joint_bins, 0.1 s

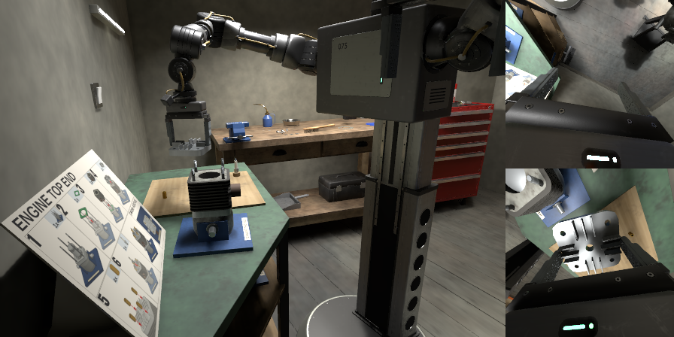R joints 111 31 -117 95 -72 16 -77, 557 -273 240, 0 0 -100, 75 -66 0, 106. L joints -31 140 36 101 -74 39 136, 485 407 427, 0 0 -100, 0 100 0, 110. Torso joints 853. Base. Camera 848 605 425, -48 -83 -30, -86 51 -4

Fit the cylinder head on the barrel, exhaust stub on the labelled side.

130 118 129 124 129 133 127 209 128 128 128 128 128 128 128 255 129 128 128 128
